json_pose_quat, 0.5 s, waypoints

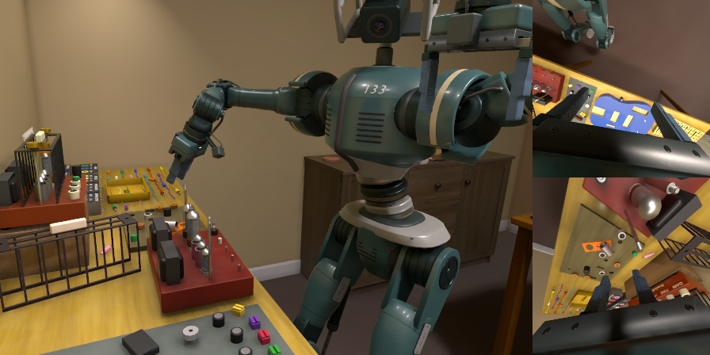R 422 -325 184, 28 -37 -89, 80 61 0, 39. L 252 332 408, 0 0 -100, 0 100 0, 110. Base. Camera 767 612 437, -54 -80 -25, -83 56 2
{"right": {"position": [0.422, -0.325, 0.184], "rotation": [0.215, 0.431, 0.870, -0.106], "gripper": 0.039}, "left": {"position": [0.252, 0.332, 0.408], "rotation": [0.001, -0.001, 1.000, -0.001], "gripper": 0.110}, "base": [0.000, 0.000, 0.000]}

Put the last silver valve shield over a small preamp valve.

{"right": {"position": [0.412, -0.383, 0.094], "rotation": [0.280, 0.317, 0.901, -0.099]}}
